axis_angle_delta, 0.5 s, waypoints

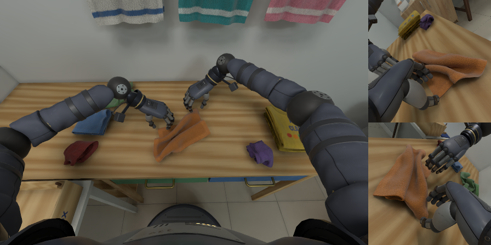R 583 -56 831, -2 5 -100, -35 94 5, 40, tips 15 19 124, 21 74 125, 4 75 125, -12 75 122, -28 78 109. L 480 99 832, -1 -4 -100, 3 100 -4, 42, tips 15 -18 125, 21 -76 125, 4 -75 125, -13 -77 122, -28 -78 109. Base. Head 0 54. Camera 124 0 1355, 58 0 -81, 0 -100 0

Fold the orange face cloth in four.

right position: -0.2 0.0 -3.4; rotation: -0.52 0.11 0.85 0.2; thumb: 0.0 0.0 0.0; index: 0.0 0.0 0.0; middle: 0.0 0.0 0.0; ring: 0.0 0.0 0.0; little: 0.0 0.0 0.0
left position: 0.0 -0.3 -3.4; rotation: -0.16 -0.57 -0.81 0.4; gripper: 4.2; thumb: 0.0 0.0 0.0; index: 0.0 0.1 0.0; middle: 0.0 0.1 0.0; ring: 0.0 0.1 0.0
